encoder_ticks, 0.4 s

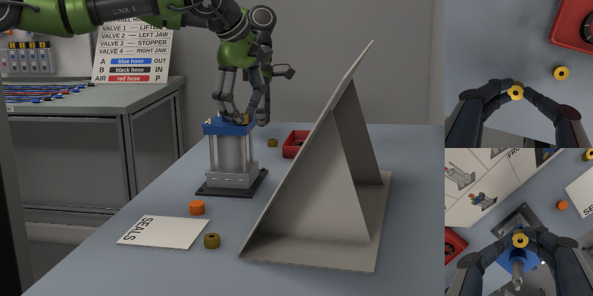R joints -17 13 83 25 -66 137, 571 -30 149, 0 -2 -100, -57 -82 2, 13, tips 0 -16 145, 12 14 145, -12 15 146. L joints 20 14 65 35 -87 75, 524 327 49, -1 7 -100, 17 -98 -7, 12, tips 0 13 143, 12 -16 146, -12 -16 146. Torso joints 839. Base. Camera 836 -1016 387, -29 92 -28, 96 28 -5
1857,2200,2992,2335,1300,3608,13,0,-16,145,12,14,145,-12,15,146,2279,2211,2791,2451,1055,2907,12,0,13,143,12,-16,146,-12,-16,146,839,0,0,2048

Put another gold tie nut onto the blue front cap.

1861,2200,2995,2344,1297,3607,19,0,-19,145,12,17,145,-12,18,146,2193,2150,3011,2462,969,3068,0,0,-15,127,12,11,132,-12,11,133,839,0,0,2048
